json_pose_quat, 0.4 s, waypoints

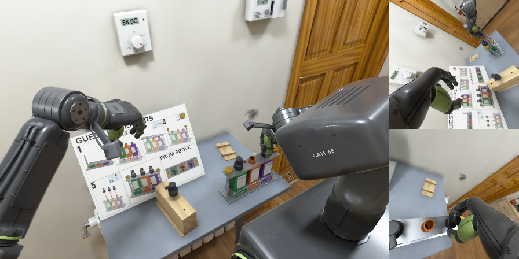R 403 -233 1049, -1 0 -100, 83 -56 -1, 28, tips 12 25 124, 24 68 126, 5 68 125, -10 43 56, -22 42 51. L 442 223 1268, 43 1 -90, -30 94 -14, 31, tips 15 -24 124, 24 -70 125, 6 -70 125, -10 -40 66, -21 -39 60. Base. Camera -63 295 1625, 73 -37 -58, -48 -87 -4
{"right": {"position": [0.403, -0.233, 1.049], "rotation": [0.004, -0.883, -0.469, 0.002], "gripper": 0.028, "thumb": [0.012, 0.025, 0.124], "index": [0.024, 0.068, 0.126], "middle": [0.005, 0.068, 0.125], "ring": [-0.010, 0.043, 0.056], "little": [-0.022, 0.042, 0.051]}, "left": {"position": [0.442, 0.223, 1.268], "rotation": [0.218, -0.164, 0.961, -0.035], "gripper": 0.031, "thumb": [0.015, -0.024, 0.124], "index": [0.024, -0.070, 0.125], "middle": [0.006, -0.070, 0.125], "ring": [-0.010, -0.040, 0.066], "little": [-0.021, -0.039, 0.060]}, "base": [0.000, 0.000, 0.000]}

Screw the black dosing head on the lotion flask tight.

{"right": {"position": [0.402, -0.234, 1.054], "rotation": [0.007, -0.690, -0.724, -0.002], "gripper": 0.041, "thumb": [0.015, 0.021, 0.124], "index": [0.024, 0.073, 0.125], "middle": [0.006, 0.074, 0.125], "ring": [-0.010, 0.041, 0.064], "little": [-0.021, 0.039, 0.058]}, "left": {"position": [0.442, 0.222, 1.268], "gripper": 0.032, "index": [0.023, -0.070, 0.125], "middle": [0.006, -0.069, 0.125], "little": [-0.021, -0.040, 0.059]}}
